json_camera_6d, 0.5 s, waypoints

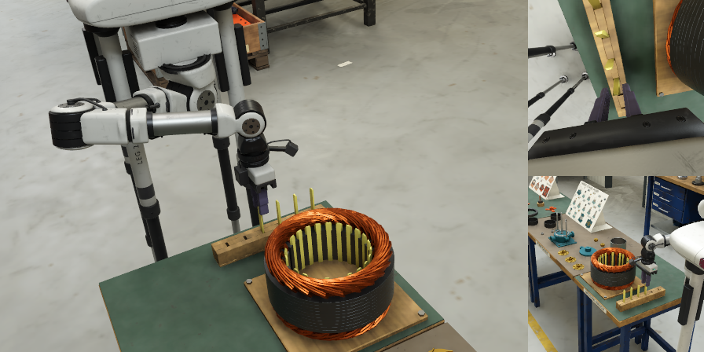R -8 67 1394, 10 83 54, 40 46 -79, 24. Base. Camera 1725, -11 -83 -54
{"arm": {"position": [-0.008, 0.067, 1.394], "rotation": [0.909, -0.301, 0.287, 0.403, 0.465, -0.789], "gripper": 0.024}, "base": [0.000, 0.000, 0.000]}

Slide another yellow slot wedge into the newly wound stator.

{"arm": {"position": [-0.008, 0.067, 1.394], "rotation": [0.906, -0.305, 0.294, 0.411, 0.462, -0.786], "gripper": 0.000}, "base": [0.000, 0.000, 0.000]}
